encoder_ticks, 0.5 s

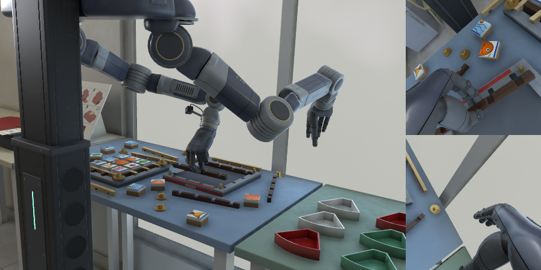R joints 52 58 -49 61 64 -74 -41, 603 -381 173, 1 0 -100, 86 50 1, 96, tips 15 -12 123, 21 106 124, 4 106 125, -13 107 122, -28 104 102. L joints -9 65 -89 56 91 -88 -116, 383 -78 61, 20 0 -98, 98 -1 20, 8, tips 15 -34 124, 24 -57 126, 6 -57 125, -10 -43 56, -22 -42 51. Torso joints 651. Base. Camera -691 -883 491, 78 58 -23, 60 -80 2
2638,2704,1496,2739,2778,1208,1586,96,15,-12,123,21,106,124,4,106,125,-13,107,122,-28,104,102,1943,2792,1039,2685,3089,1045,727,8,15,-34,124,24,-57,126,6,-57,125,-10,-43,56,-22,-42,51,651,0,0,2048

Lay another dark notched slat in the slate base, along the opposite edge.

2637,2704,1496,2739,2777,1209,1586,96,15,-12,123,21,106,124,4,106,125,-13,107,122,-28,104,102,1940,2780,1043,2666,3089,1051,708,0,16,-44,122,23,-52,124,6,-53,123,-10,-42,56,-21,-42,51,651,0,0,2048
